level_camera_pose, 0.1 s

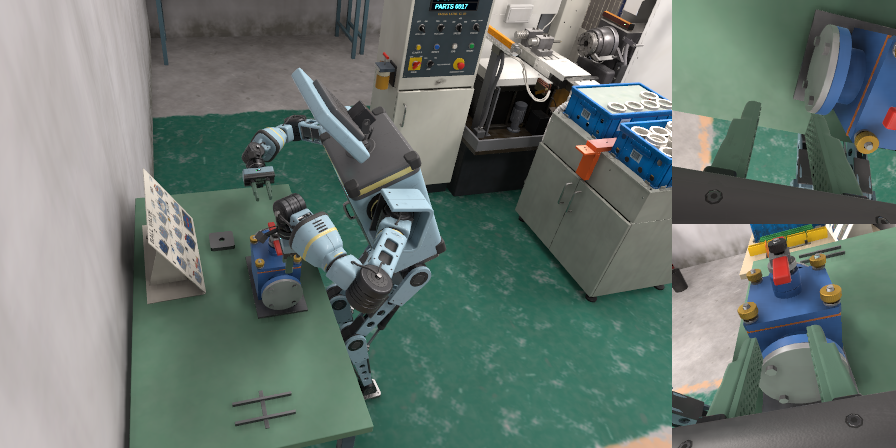R -174 1129 1522, 29 26 -92, -95 0 -30, 36. L -62 1084 1134, -1 100 0, -25 0 97, 36. Base. Camera 1357, 5 63 78, 100 -8 0
R457782631529526408405500470036 L485771534499600500475500597036 B500500500

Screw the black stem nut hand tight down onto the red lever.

R457782630529526408405501470036 L488771523499600500475500597036
